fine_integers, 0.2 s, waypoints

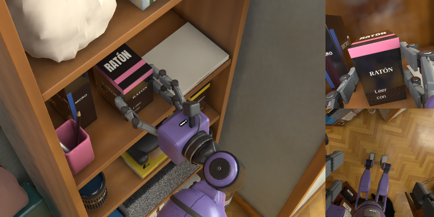R 420 33 594, 0 0 -100, 0 -100 0, 128. L 587 464 350, 73 68 -9, 68 -73 0, 78. Camera 30 404 1267, 49 1 -87, 3 -100 0
41963,3265,59413,-31408,-8,-13,12793,58656,46384,34980,-18727,-7324,-17119,7840

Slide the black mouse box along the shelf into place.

41955,3272,59413,-31408,-8,-12,12796,58658,46383,34966,-18708,-7308,-17131,9154
